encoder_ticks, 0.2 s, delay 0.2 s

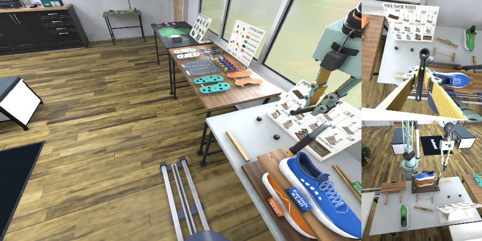R joints -19 3 120 -20 48 -111, 582 103 433, 25 -18 -95, -61 -79 0, 18. Torso joints 23. Base. Head 37 48. Camera 43 258 731, 53 41 -74, 61 -80 0
1828,2083,3418,1821,2595,788,18,23,0,0,2048,2472,2593

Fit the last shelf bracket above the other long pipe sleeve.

1832,2079,3425,1816,2589,765,0,23,0,0,2048,2471,2593
